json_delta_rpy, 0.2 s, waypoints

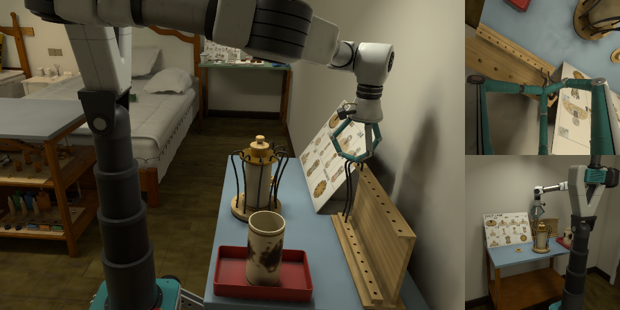R 668 -34 196, 1 0 -100, 4 100 0, 0, tips 0 -6 163, 4 5 165, -4 5 165. Base. Camera 338 -847 601, 0 91 -42, 100 2 2

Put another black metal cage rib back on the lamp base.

{"arm": {"position": {"x": -21.9, "y": 21.1, "z": 30.7}, "rotation": {"roll": 0.1, "pitch": 0.1, "yaw": -2.5}, "grip": 0.12, "thumb": {"thumb_x": 0.0, "thumb_y": 17.7, "thumb_z": -11.6}, "index": {"index_x": -21.9, "index_y": -15.0, "index_z": -18.0}, "middle": {"middle_x": 21.0, "middle_y": -15.0, "middle_z": -18.0}}}
